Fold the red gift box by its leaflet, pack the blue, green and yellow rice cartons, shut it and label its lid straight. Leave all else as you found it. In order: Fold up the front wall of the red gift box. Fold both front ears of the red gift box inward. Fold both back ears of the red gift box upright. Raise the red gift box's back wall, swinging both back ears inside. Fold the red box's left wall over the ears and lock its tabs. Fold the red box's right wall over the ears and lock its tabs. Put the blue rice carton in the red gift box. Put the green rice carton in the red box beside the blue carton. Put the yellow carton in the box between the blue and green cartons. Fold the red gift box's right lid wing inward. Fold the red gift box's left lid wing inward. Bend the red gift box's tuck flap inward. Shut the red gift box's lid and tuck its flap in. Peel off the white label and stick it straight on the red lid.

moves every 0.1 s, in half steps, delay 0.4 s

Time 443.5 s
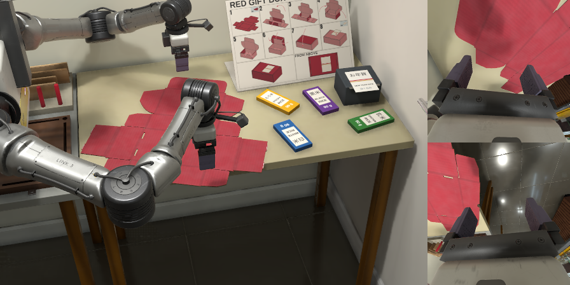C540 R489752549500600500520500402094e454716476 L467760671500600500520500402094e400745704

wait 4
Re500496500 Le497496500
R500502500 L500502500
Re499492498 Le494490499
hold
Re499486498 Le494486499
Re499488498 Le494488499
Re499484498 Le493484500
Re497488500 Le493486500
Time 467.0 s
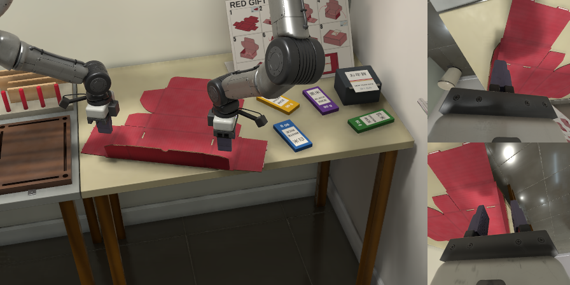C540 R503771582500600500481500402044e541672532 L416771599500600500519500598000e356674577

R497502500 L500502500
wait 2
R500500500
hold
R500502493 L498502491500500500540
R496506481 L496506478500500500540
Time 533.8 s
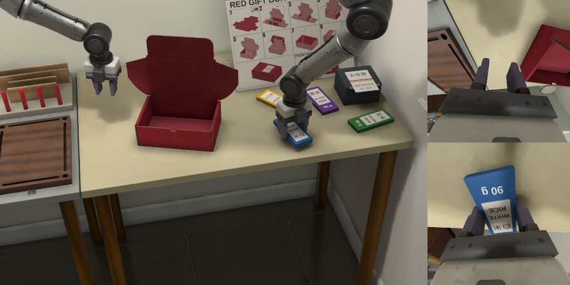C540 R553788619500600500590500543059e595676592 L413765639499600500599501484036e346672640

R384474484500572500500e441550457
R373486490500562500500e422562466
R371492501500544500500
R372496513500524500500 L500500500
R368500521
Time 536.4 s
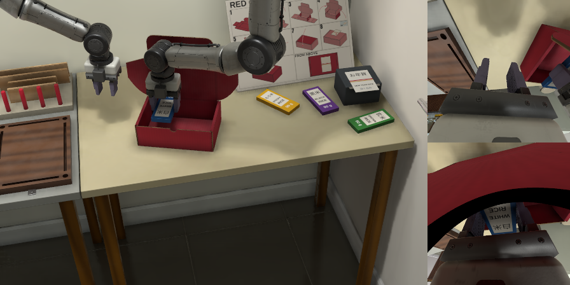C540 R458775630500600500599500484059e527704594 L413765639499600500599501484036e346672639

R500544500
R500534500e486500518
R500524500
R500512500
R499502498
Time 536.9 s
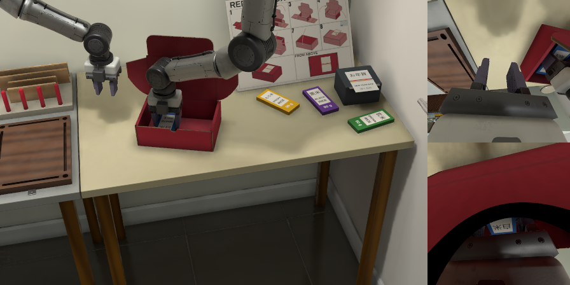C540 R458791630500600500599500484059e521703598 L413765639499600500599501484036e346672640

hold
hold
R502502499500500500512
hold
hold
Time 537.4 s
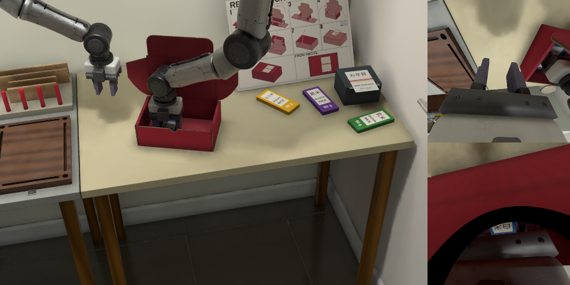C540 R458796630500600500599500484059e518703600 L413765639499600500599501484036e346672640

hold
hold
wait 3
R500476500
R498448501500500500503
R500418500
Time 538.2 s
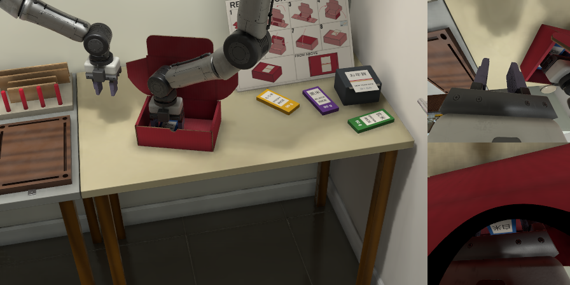C540 R458796630500600500599500484071e518703600 L413765639499600500599501484036e346672640

R504402499500502500500
R528408494500512500500e555498467
R558432487500524500500e567496460
R598464482499540498500
R625488474499552498500
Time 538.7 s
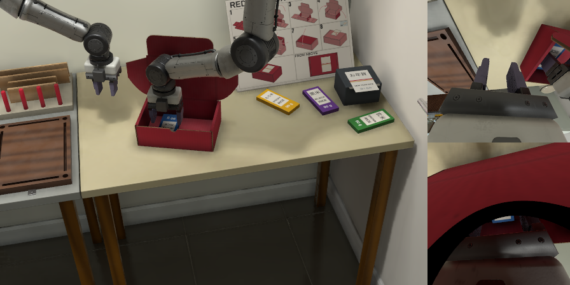C540 R458781630500600500599500483072e525704595 L413765639499600500599501484036e346672640

R640498471500556500500
R642500469500556500500e597462430
R641500472502558499500e592456436
R638500475500558497500e582452439
R636500476499558498500e575448444
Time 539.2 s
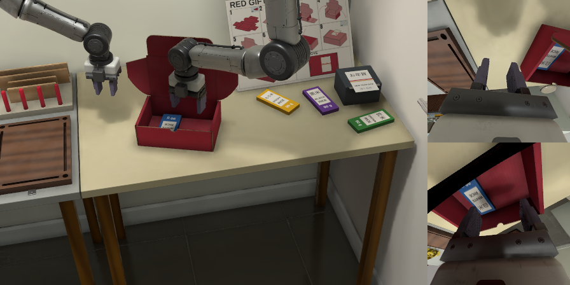C540 R479771625500600499589500454074e541702583 L413765639499600500599501484036e346672640

R636500479500554500500e573448453
R637502490500540500500e577448473
R637504503500524500500e580450493
R637504520e581454515
R636506526e579454526
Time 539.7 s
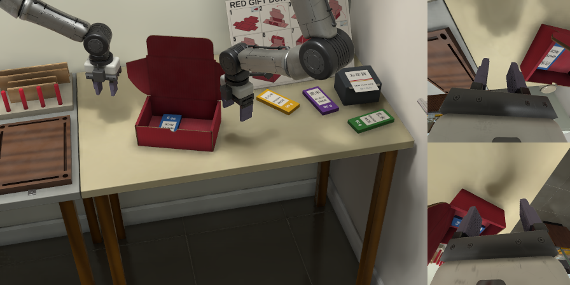C540 R519771618500600499550500414074e567687564 L413765639499600500599501484036e346672640

R637506530e572456533
R638506532e567456537
R635506531e561458539
R635506531e553462541
R635506531e545466541
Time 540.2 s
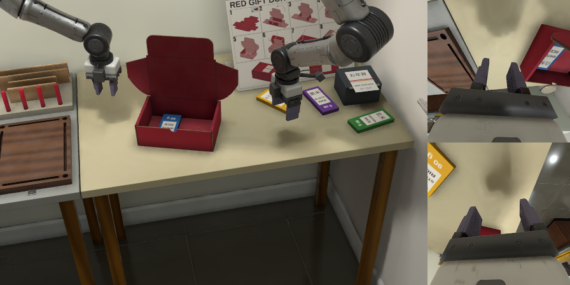C540 R554773621500600499541500409074e588675567 L413765639499600500599501484036e346672640

R638506532e537472543
R637506530e529478543
R631508529e521488544
R617522527
R597534523502500499500
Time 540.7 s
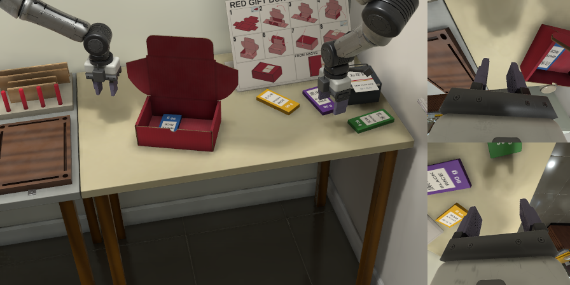C540 R586774628500600499541500409074e599667576 L413765639499600500599501484036e346672640

R554550512
R517552502
R496536498
hold
R500502500
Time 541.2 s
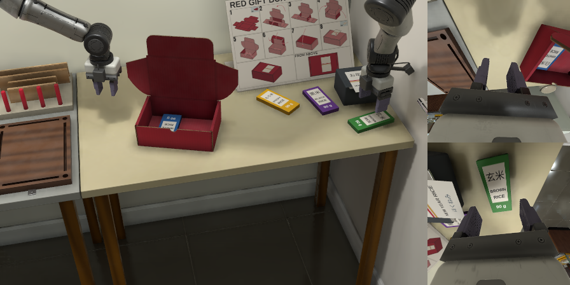C540 R617779635500600500541500409074e602667587 L413765639499600500599501484036e346672639

hold
R497504500500500500497
R497510500500502500500
R497520500
R494534502
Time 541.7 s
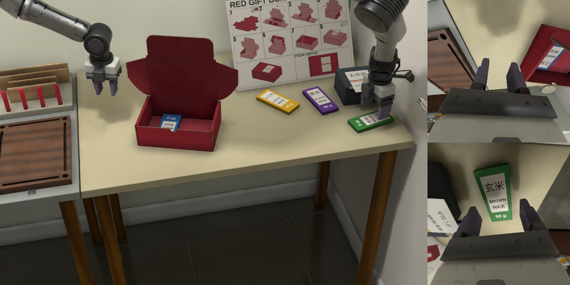C540 R617785635500600500541500409074e598673591 L413765639499600500599501484036e346672640

R494542499
R496542498499502498500
R500536500
R501522502500500500500
hold
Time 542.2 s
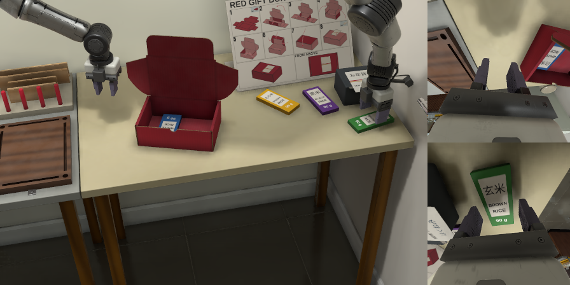C540 R616791635500600500540500409071e595676593 L413765639499600500599501484036e346672640

hold
hold
hold
hold
R500500500500500500496
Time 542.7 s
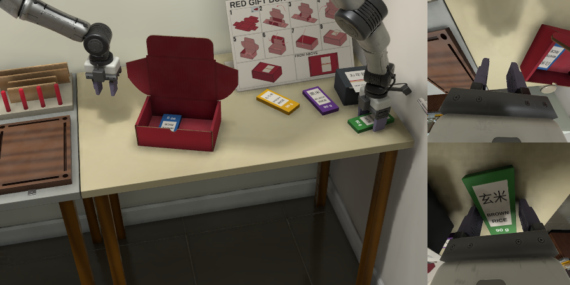C540 R616797635500600500540500408071e588683599 L413765639499600500599501484036e346672640

hold
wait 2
R500500500500500500496
hold
R500500500500500500496
hold
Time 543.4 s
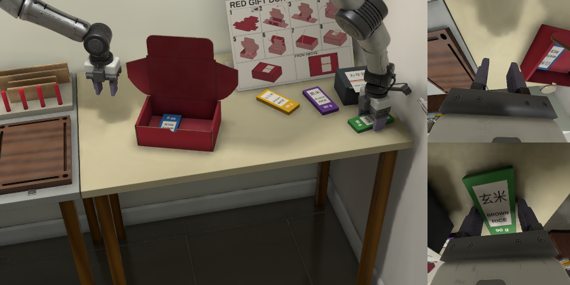C540 R616797635500600500540500408067e588683599 L413765639499600500599501484036e346672640

R500500500500500500496
hold
R500500500500500500496
hold
hold
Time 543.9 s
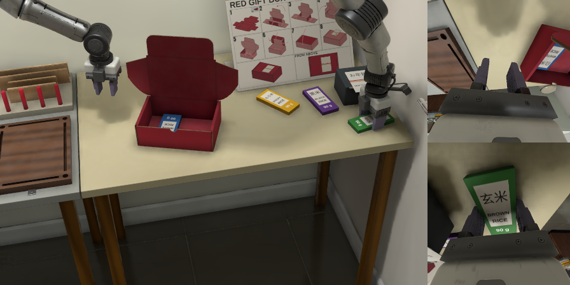C540 R616797635500600500540500408059e588683599 L413765639499600500599501484036e346672640

R500500500500500500505
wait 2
R500478500
R500452500
R500422497
R488408497500498500500
R461418491500490500500
R431442484500478503500
R398468476500466503500
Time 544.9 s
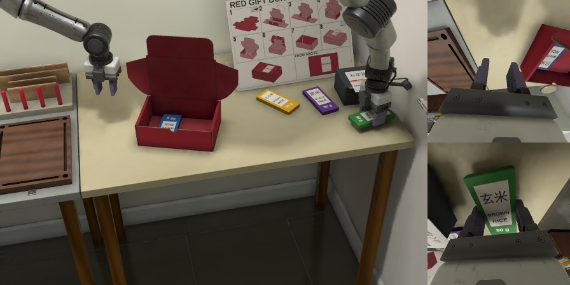C540 R616788635500600500540500408059e596675592 L413765639499600500599501484036e346672640

R377484472500460500500e502488476
R366492470500458500500
R366494470498458501500
R369496468500460503500
R370494469501460502500
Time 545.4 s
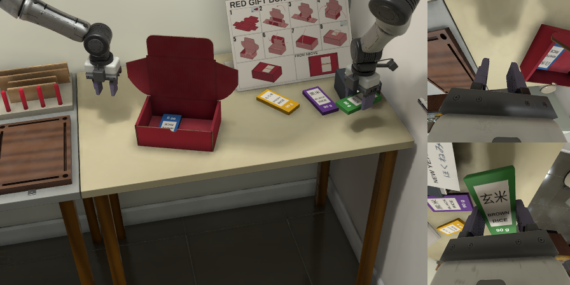C540 R597774631501600500559499419059e604663581 L413765639499600500599501484036e346672640

R367494469500458500500
R369494471500458500500
R369494471500458500500
R370494469498458501500e454544495
R369494475498460501500e448548501
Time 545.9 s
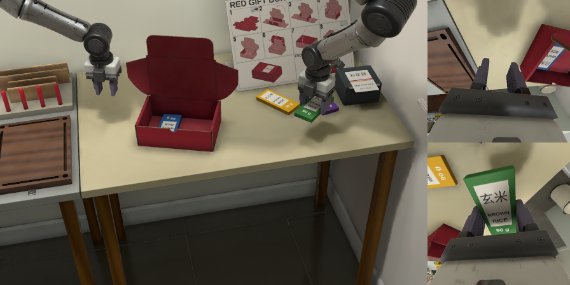C540 R562773623500600500584500446059e597670576 L413765639499600500599501484036e346672640

R370496482500464500500e438552504
R369498495500478500500
R368500511
R368502523
R369504528
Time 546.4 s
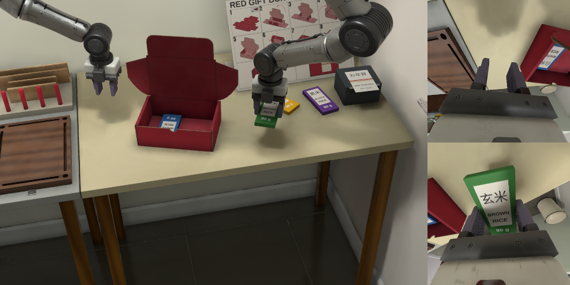C540 R528772617500600500598499480059e583682574 L413765639499600500599501484036e346672639

R368504531e394550532
R373504527
R396502525
R423502517
R462500509
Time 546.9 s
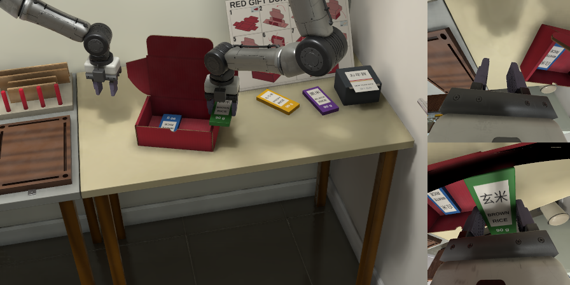C540 R494772622500600500599499483059e557697579 L413765639499600500599501484036e346672640

hold
hold
hold
hold
hold
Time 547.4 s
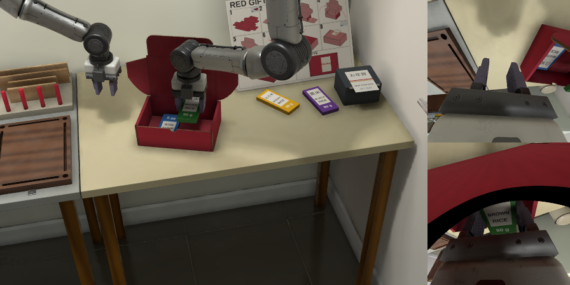C540 R477773626500600500599500483059e542701583 L412765639499600500599501484036e346672640

R501510502
R500522503
R500540503
R500556503
R501564502
R500562500e482506523
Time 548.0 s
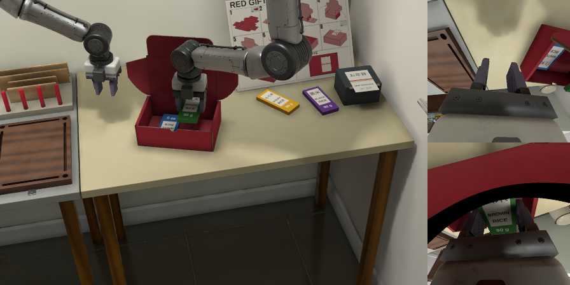C540 R477774626500600500599500483059e541701584 L413765639499600500599501484036e346672639

R500556500
R500546500
R500534500
R500524497
R500512500
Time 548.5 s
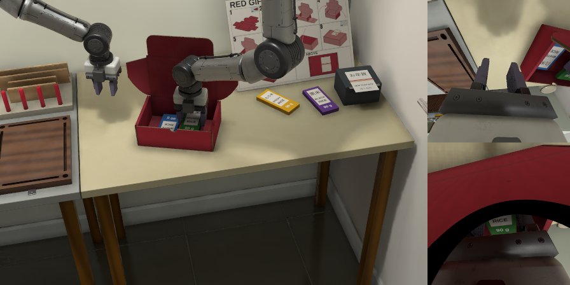C540 R477788627500600500599500483059e537702587 L413765639499600500599501484036e346672639

hold
hold
hold
R500500500500498500512
hold
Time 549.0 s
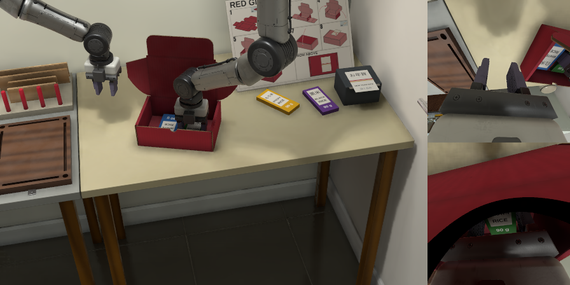C540 R477796626500600500599500483059e534703590 L413765639499600500599501484036e346672639

R500500500500500500500
hold
hold
hold
hold
hold
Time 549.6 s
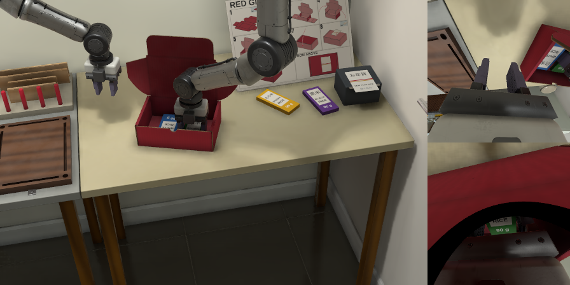C540 R477796627500600500599500484067e534703590 L413765639499600500599501484036e346672640

R500478500500500500505
R500450500
R502420499
R504402499500498500500
R526408495500484500500e560490483
R553430488500468500500e584484495
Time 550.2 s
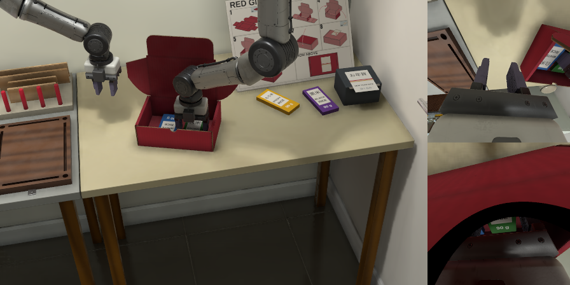C540 R477791627500600500599500484071e536703588 L413765639499600500599501484036e346672640

R593462481500448500500e613474508
R620484473500430500500e633460518
R637498470500422500500e640448523
R637500473500420500500e633438528
R626500486500420500500
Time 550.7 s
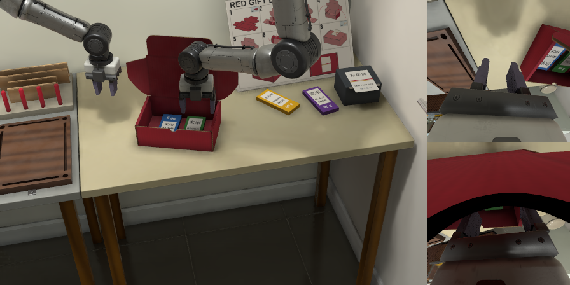C540 R484772625500600500600500499076e548700584 L413765639499600500599501484036e346672640

R616502506500426500500
R597504540500452500500
R581508572
R564510602
R557510620
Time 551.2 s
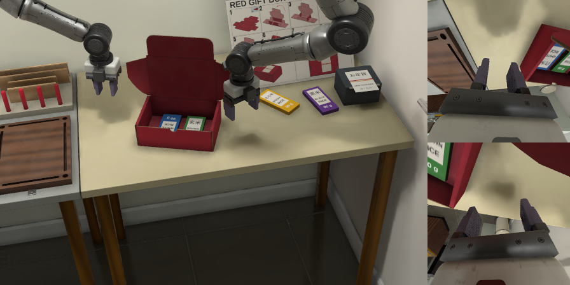C540 R518771619500600500577500563076e581687590 L413765639499600500599501484036e346672639

R553510628
R550514625
R545526611
R536538588
R520548550
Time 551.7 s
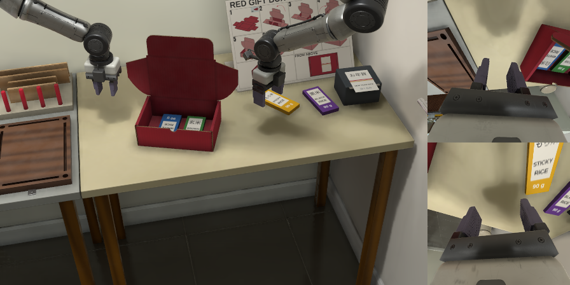C540 R537774642500600500568500574076e592679603 L413765639499600500599501484036e346672639

R508550517
R499534498e483512510
R499514496
hold
hold
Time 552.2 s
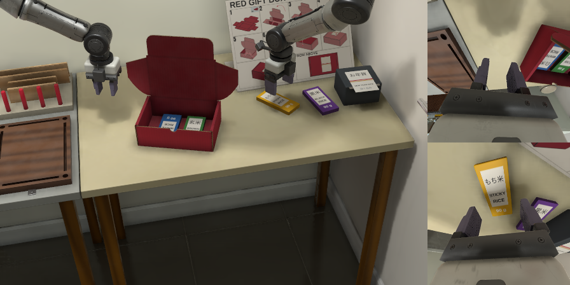C540 R546783664500600500568500574076e587682617 L413765639499600500599501484036e346672639

R497510500500500500496
R498522501500498500500
R496534501
R497540500
R497542500
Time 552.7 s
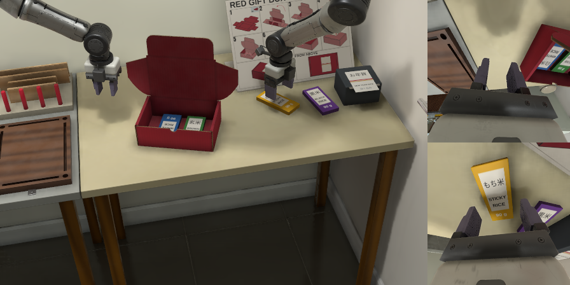C540 R546786663500600500568500574076e585683618 L413765639499600500599501484036e346672640

R500536500
R502520499
R500506500
hold
hold
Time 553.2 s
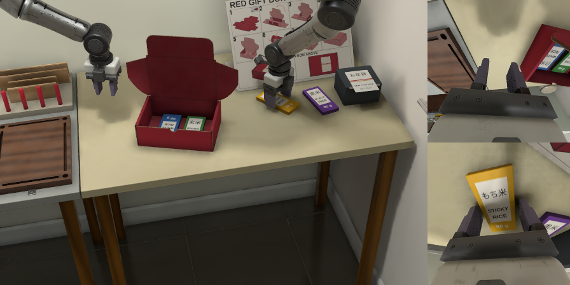C540 R546795663500600500567500574072e579687620 L413765639499600500599501484036e346672640

R500500500
hold
R500500500500500500496
R500500500
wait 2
R500500500500500500496
hold
R500500500500500500496
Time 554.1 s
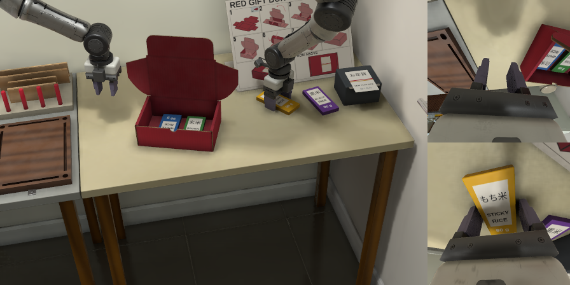C540 R546797663500600500567500574072e577688620 L413765639499600500599501484036e346672640

hold
R500500500500500500496
hold
R500500500500500500496
hold
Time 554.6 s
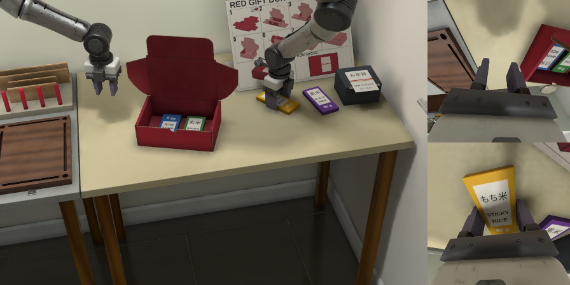C540 R546797663500600500567500574060e577688620 L413765639499600500599501484036e346672640

hold
R500500500500500500505
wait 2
R500478500
R500452500
R500426497
R497412490500502500500
R487418465500518500500
R475438439500538500500
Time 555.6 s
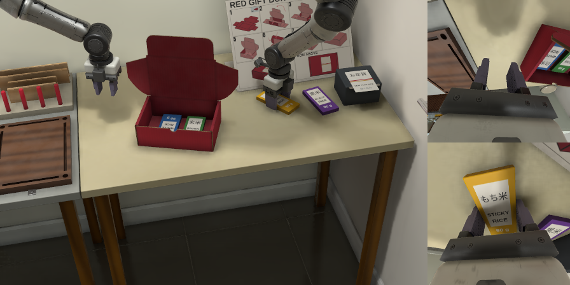C540 R545795663500600500567500574059e578688620 L412765639499600500599501484036e346672640

R462464409498556501500
R454480387498568501500e502506416
R451488377500572500500e492508406
R449490378500572500500e483508403
R446490383500574500500
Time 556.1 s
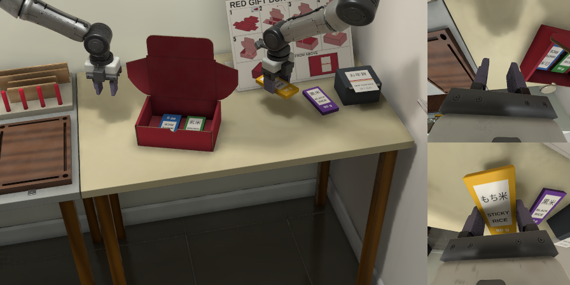C540 R543776657500600500576500565059e590681611 L413765639499600500599501484036e346672640

R441492397500570500500
R423494430500548500500
R402498468500524500500
R381500504500510500500e413554500
R373502520
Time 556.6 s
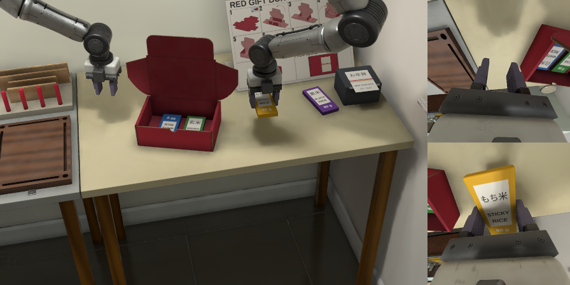C540 R529772624500600500600500501059e585683582 L413765639499600500599501484036e346672640

R371502528
R370504527
R370504527e389540532
R375502526e392532536
R397500522e410520530
